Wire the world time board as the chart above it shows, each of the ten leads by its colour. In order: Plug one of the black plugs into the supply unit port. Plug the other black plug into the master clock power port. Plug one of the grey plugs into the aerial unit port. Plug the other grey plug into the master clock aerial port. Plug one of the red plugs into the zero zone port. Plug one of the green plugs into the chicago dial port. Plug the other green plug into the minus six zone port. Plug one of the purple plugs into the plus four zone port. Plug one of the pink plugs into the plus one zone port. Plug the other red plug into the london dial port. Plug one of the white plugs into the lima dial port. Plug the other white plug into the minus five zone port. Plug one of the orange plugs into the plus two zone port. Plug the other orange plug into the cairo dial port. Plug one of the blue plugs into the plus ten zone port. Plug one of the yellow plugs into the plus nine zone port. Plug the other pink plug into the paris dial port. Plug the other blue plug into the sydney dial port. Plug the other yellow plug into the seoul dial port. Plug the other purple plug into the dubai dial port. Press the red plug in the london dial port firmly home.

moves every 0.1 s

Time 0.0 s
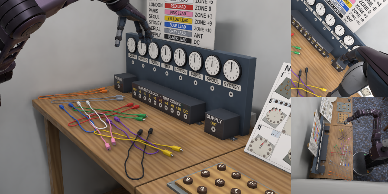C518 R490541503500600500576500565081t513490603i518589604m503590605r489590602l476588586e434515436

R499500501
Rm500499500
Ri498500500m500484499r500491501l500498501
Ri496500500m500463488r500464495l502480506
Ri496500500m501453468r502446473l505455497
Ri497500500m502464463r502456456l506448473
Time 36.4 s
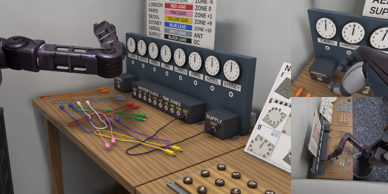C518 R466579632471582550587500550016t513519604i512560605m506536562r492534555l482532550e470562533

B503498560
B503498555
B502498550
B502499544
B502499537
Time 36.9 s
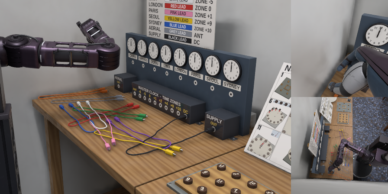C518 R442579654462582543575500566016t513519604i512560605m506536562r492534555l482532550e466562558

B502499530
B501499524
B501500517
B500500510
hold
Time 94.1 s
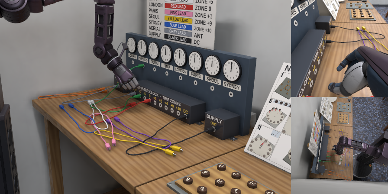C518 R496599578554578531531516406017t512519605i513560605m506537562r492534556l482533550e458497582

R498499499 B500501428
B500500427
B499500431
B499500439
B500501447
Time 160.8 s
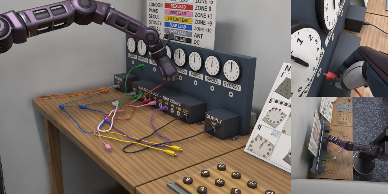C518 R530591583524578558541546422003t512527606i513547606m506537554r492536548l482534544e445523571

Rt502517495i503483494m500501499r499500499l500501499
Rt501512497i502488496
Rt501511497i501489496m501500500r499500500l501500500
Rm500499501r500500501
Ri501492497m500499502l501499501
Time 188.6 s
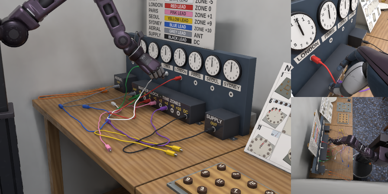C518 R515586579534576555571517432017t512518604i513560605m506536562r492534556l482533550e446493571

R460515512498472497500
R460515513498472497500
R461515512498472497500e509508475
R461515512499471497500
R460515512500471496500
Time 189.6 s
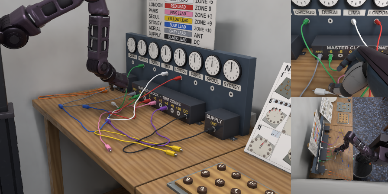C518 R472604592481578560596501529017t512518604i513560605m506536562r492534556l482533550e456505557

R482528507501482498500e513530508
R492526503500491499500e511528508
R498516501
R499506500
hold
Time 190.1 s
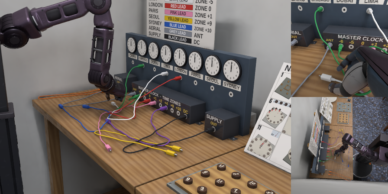C518 R469613593474578558591500541017t512518604i513560605m506536562r492534556l482533550e460515560

hold
hold
hold
R500500500
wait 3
R498504510500499500500t500502500i500497499
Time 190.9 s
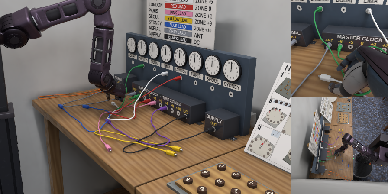C518 R469613593474578558591500541017t512518604i513560605m506536562r492534556l482533550e460515560

R498510518500497500500t501510498i501489497m500500499r500500499l501500499
R497514519500497500500t500503500i500496500m499500500r500500499l501500500
R498515514500498500500t501510498i501490498m500500498r500500498l500500499
R498514508t500500501i500501501m500500501r500500501l500500501
R499512503500499499500t500497501i500504501r500500501
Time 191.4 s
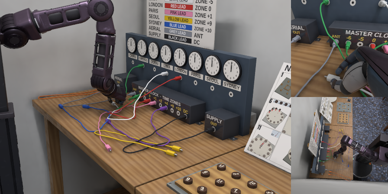C518 R469620600472577557590500544003t513527603i514550604m505536561r492534554l482533549e461522565

R499507500
R498503500i499504501
hold
hold
hold
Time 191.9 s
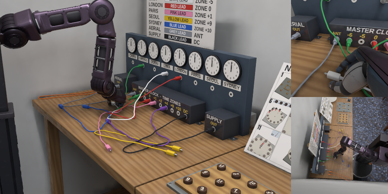C518 R469622600472578556590500545012t513522604i513557606m505536563r492534556l482533550e462524566

Rt500505500i500494500
R499500501
Rt500505500i501493500
R498500502t500504500i501493500
Rt500504500i501494500
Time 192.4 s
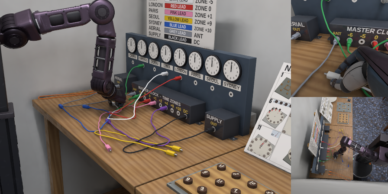C518 R469622601472578556590500545004t513527605i513550606m505536563r492534556l482533550e462524566

Rt500502500i501496499
R499500500t500508498i501490497m500500499r500500499l500500499
Rt501513496i502486494m500500497r500500497l500500498
Rt501516495i503483494
Rm500500497l501500498
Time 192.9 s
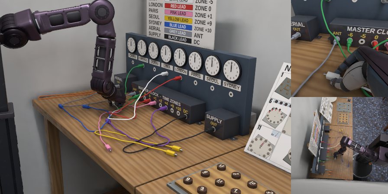C518 R468622601472578556590500545002t513527605i515548606m505536560r492534553l482533548e462524566

R499499500500501500500t501512496i502488495m500500497r500500498l501500498
R500488496500503500500t500509498i499491497r500500498
R502474492500507501500m500500497r500500498l500500498
R504466489499516501500r500500498l500500498
R505465488499524503500t501509497m500500498
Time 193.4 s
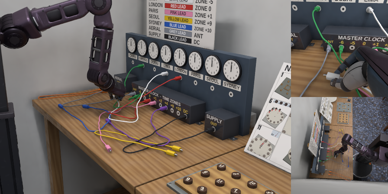C518 R470612597481578560596501529003t512527605i513548606m506537556r492534550l482533545e460516562

R507465490500529503500t502510497i502489496m500501498r500501498l500501499e488466483
R510467493500529504500t502512496i502488495l500501499
R517473498500529504500t502513496i502486495m500501498l500501499
R524479504501529504500t502515495i502486494r500501499l500501499
R528489507501530503500t502517494i503484493l500501499
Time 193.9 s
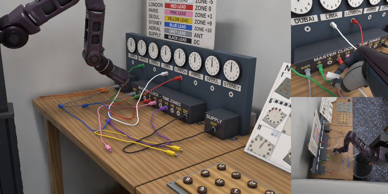C518 R480598596508577564597509478003t512527605i513547606m506538553r492535548l482535544e453500558

R528498508501530503500t502518494i503482493r499501499e497500520
R522512508501530503500i503483493e504514524
R515524509502530503500r500501499e510527525
R509532508502530502500r500501499
R505534506503530502500
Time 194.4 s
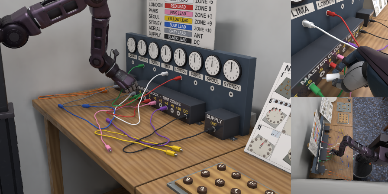C518 R490608600535576554572515432001t509529604i518546606m506538553r492536547l482535543e455508570

R501532503502525501500t507517494i499483492
R497529501501518501500t508514495i498485493m500500499
R497519499501510501500t508510497i498490496l500500499
Rt503509498i502491497m499500500
Rm500500501r500500501l500500501
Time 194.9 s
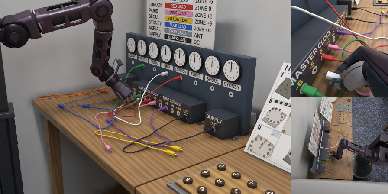C518 R491618600546576547554518418003t514527605i513547606m505538552r491536547l482535543e458521576

R498499500
Rm500500501
R500499501
R504499503499501501500
R507498505499502502500
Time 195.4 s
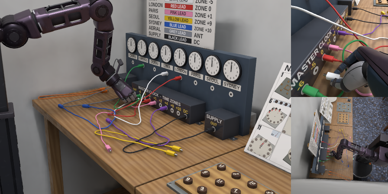C518 R492618601545576546554518417003t512527605i514547606m505538554r492536548l481535544e458520576

R508498506499502502500i501491497m500499501r500499501l501499501
R507498505499501501500
R506499504
R504499503m500500501
R504499503
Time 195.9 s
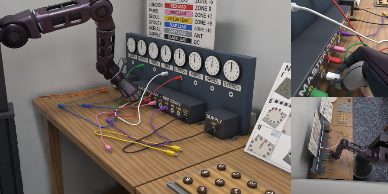C518 R495617603545578544552518417003t512527605i514548606m505537555r492535549l482534545e458520576

R503499503
R501500502
Rt502510497i502490497
Rt502512496i502488496m500500499r500500499l500500499
Rt502513496i502487495m500501498
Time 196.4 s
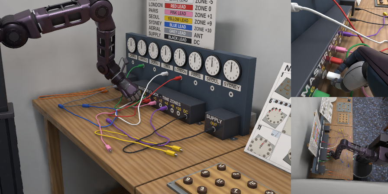C518 R496618603545578544552518416002t512528605i514548606m505537555r492535549l482534545e458521576

Rt502515495i502483494r500501498l500501499
R501499503t503523491i504476489m500500499r500501499
R502499504t504526488i505473486
R503499505500500500500t505527489
R503499505t505526489i506472486m500500499r500500499l500500499
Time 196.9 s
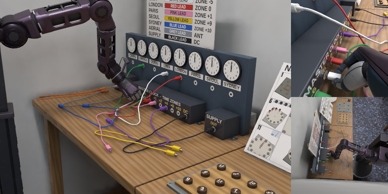C518 R497617603545578544552517416001t510529604i514548606m505537554r492536548l482535543e458521577

R503499505
R502500505
hold
hold
R502499506
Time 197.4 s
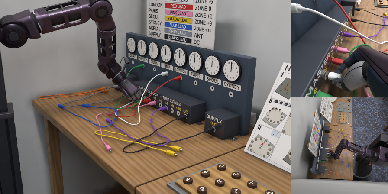C518 R497617604545578544552517416001t509530604i513549607m505538553r492536547l482535543e458521577

R504499508
R504499509
R504499509
R504500509
R504500508
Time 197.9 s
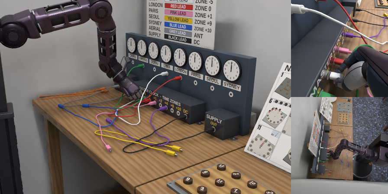C518 R498617605545578543551517416000t507532603i513550607m505538553r492536547l482535543e458521577

hold
hold
R503500509
R503500510t510523490i506469485
Rt508523490
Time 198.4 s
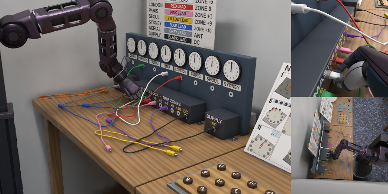C518 R498617606545578543551517416000t507532603i513551607m505538553r492536547l482535543e458522577

hold
hold
R499500503500499500500t506518493i505475490
R498500500t502506498i501491498
R498499500500500499500t500499500i500501500
R497496500500500499500t500497500i500503500
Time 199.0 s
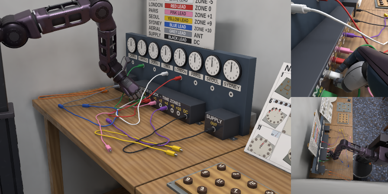C518 R498617606545578543551516416002t508530604i512553607m505538553r492536547l482535543e458521577

R493487497t500495500i500504499
R488477494t502487500i500511497m500499504r500500503l500499503e497480490
R484465491t504490500i500509497r500499503e494470485
R483457489t504494501i500505499m500499507r500498506l501498505e490463482
R482452488i500499501m500500505r500499503l500500503e486458481
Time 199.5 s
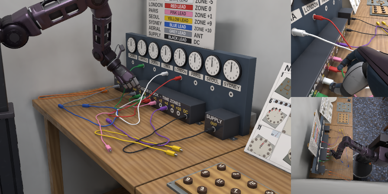C518 R492603602545578543552516416017t511519604i513562605m505536557r492535550l482534546e455509571

R481451488m500500505r500500503l500500503e482458479
R482454489t501500500i500498500r500500502e481462480
R485462491499500500500e482469482
R490476495r500500502
Rr500500502l501499501
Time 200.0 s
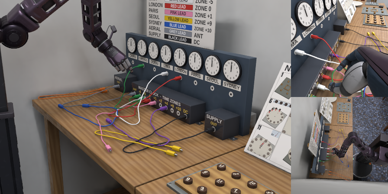C518 R484583597545578543552516416016t512519604i513560605m505536562r492534555l482534549e447492562

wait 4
R498499500
hold
hold
hold
R499499503500499500500
R498498508500498499500
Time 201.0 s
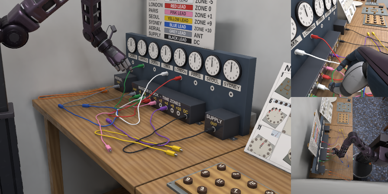C518 R484583597545578543552516416016t512519604i513560605m505536562r492534556l482533550e447491562

R496496516500496497500e497500515
R494496525499494495500e494499524
R491497534499492494500e492501531
R486500540499490494500e492504535
R481504544499489495500e491507539
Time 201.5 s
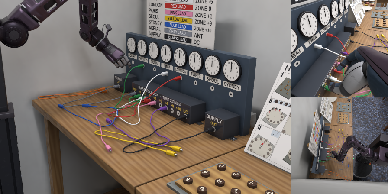C518 R481582611546575547563510423016t512519604i513560605m505536562r492534556l482533550e443492574

R476510546499488496500e490511542
R471517545500488497500e489516542
R467523542500488498500e489521541
R464528538500489500500e490525539
R463531531500490502500e492527534
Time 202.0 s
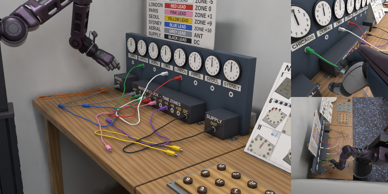C518 R466591634539574554577506436016t512519604i513560605m505536562r492534556l482533550e438500596

R464533524500492504500e493528529
R467533518501494504500e495528524
R471530513501495504500e496526519
R474527508500496505500e497524515
R479522504500498504500e499519510
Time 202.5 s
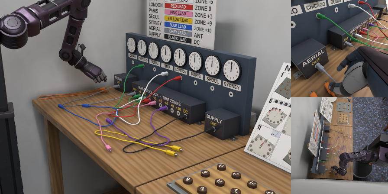C518 R450608643529576558582511444016t512519604i513560605m505536562r492534556l482533550e434514608

R485516502500499503500e501515506
R491510500501499502500
R496504500
hold
hold
R499499499
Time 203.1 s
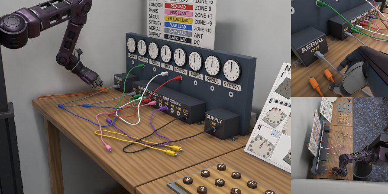C518 R446613644526577559583514446016t512519604i513560605m505536562r492534556l482533550e434519610

hold
hold
R499499498
hold
R500500499
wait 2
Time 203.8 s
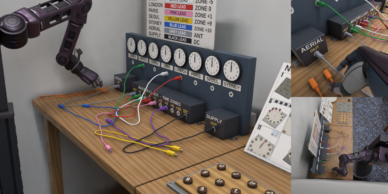C518 R446613643526577559583514446016t512519604i513560605m505536562r492534556l482533550e434519610

R505499507501508502500t500502500i500498500
R511500514502516504500t500503500i500497500
R512504516503520505500t501511498i501489498m500500499r500500498l500500499
R510509512504518504500t500504499i500495499m500501500r500499500l500500501
R505511507503511503500t501512497i501488497m500500498r500500498l500500499
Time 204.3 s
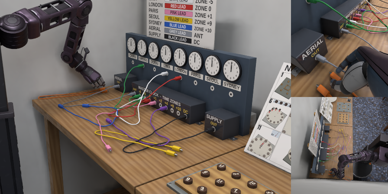C518 R451615649535576554566521428005t513527603i513552604m505536561r492534555l482533549e434522611

R502511502t499496501i499504501m500500501r500500501l500500501
R499507499500501500500
R499503498
R500503496t500497501
R502507494
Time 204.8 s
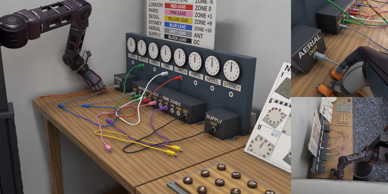C518 R451618649537576554563522426010t512523604i513556605m505536562r492534556l482533550e433525613

R501509494
R499509496
R498505498
hold
hold
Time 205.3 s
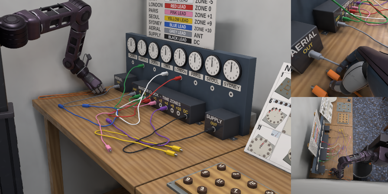C518 R452622648537576554563522426010t512523605i513555605m505536562r492534556l482533550e433527613

Rt501506500i500497501
R500501500
R500502500t500506500i500496500
R500502501t500506500i500494500
Rt500504499i500496499
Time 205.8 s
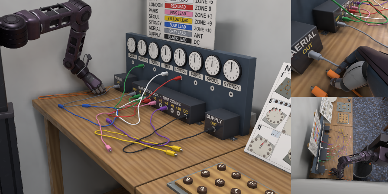C518 R452622647537576553563522425003t513527605i513550606m505536562r492534556l482533550e433527613

Rt500510497i501491497m500500498r500500498l500500499
Rt501516494i502485494m500500497l501500498
Rt501517494i502484494r500500497
Ri503485495m500500497l501500498
R500501499m500500497r500500498l500500498
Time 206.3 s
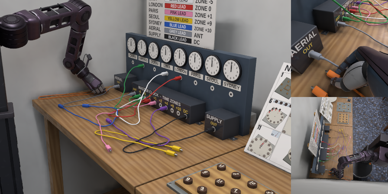C518 R452622648537576554563522426002t513529605i514549606m505537559r492534553l483533548e433527613

R501501496r500500498l500500498
R503501493m500500497r500500498l500500498
R503501491
R503501492m500500498r500500498l500500498
Rm500500498r500500498
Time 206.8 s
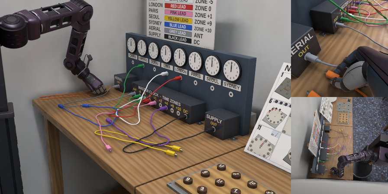C518 R453622645536576554563522426002t513528605i515548606m505537555r492534550l482533545e435527612

hold
Rm500501498r499501498l500501499
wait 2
R500500498t500512496i500490496m500500502r500500501l500500501
R499500498t500502499i499499499m500500505r500499505l500500503
R499500498t499496500i498506500m500498507r500499504l501498504
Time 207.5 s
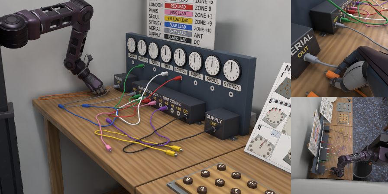C518 R453622645537576554563522426003t513527605i514549606m505537555r491534549l482534545e435527612

R498500498t499496500i498507500m500498505l500499505
Rt499496499i498507500m500500504r500500502
Ri498507500m500500502
Rt500499500i498507501m500500502r500500502
Ri498507501m500500501r500500502
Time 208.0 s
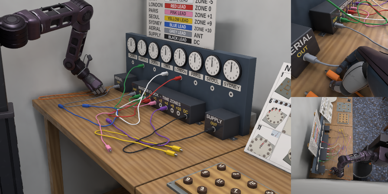C518 R453622645537576554563522426009t513523604i513552604m505536561r491534554l482533550e435527612

Rt500501500i498508501
R500500499t500506500i499500501l501500500
Ri500499501
R501501499t500505500
R501501500t500503500i500497501
R501501501t500504499i500499500
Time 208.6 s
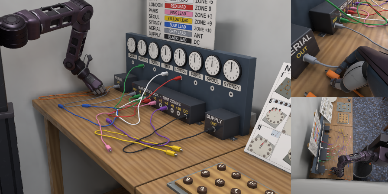C518 R453622644537576554563522426004t513527605i513550605m506536562r492533555l482533550e435527612

Rt501510497i501493498m500500499r500500499l500500499
Rt501516495i502488495m500500497r500500497l500500498
Rt501516495i502487495
Rm500500497l501500498
R499499499t501516494i502487495m500500497r500500498l501501498
